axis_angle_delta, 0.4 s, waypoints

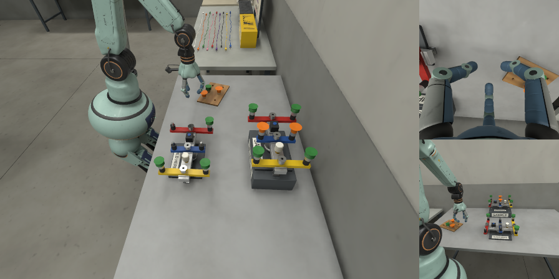R 287 -24 143, 0 -2 -100, 40 92 -1, 49, tips 0 -33 146, 28 16 146, -29 16 146. Base. Camera 455 -877 723, -7 68 -73, 100 7 -3

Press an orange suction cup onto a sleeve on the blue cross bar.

position: 4.2 13.4 -6.8; rotation: 1.00 -0.04 -0.03 1.0; gripper: 4.9; thumb: 0.0 0.0 0.0; index: -0.1 0.0 0.0; middle: 0.0 0.0 0.0
